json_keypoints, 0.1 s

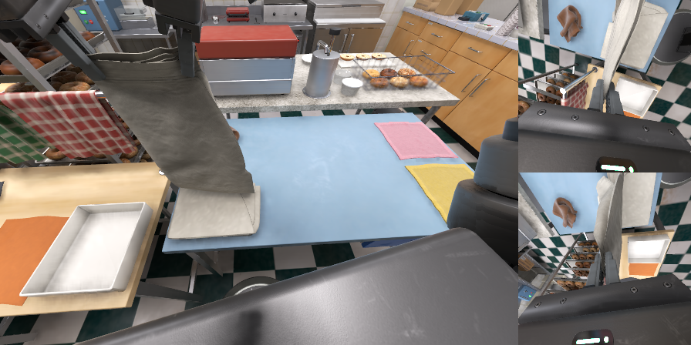R 472 18 1303, 29 22 -93, -95 17 -25, 6. L 502 172 1301, 23 -10 -97, -95 17 -25, 7. Base. Head -14 52. Camera 124 -18 1422, 60 -15 -78, -25 -97 0
{"right": {"points": [438.2, -8.6, 1414.9, 484.8, 16.1, 1306.3, 460.0, 20.6, 1299.8]}, "left": {"points": [473.8, 183.1, 1416.6, 489.1, 173.8, 1297.2, 514.6, 169.3, 1303.8]}, "base": [0.0, 0.0, 0.000], "head": [-0.250, 0.902]}

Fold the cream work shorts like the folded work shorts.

{"right": {"points": [452.6, -16.2, 1432.4, 500.5, 8.8, 1324.4, 475.8, 13.0, 1317.5]}, "left": {"points": [485.5, 175.0, 1435.6, 502.1, 165.5, 1316.4, 528.2, 161.2, 1323.5]}}
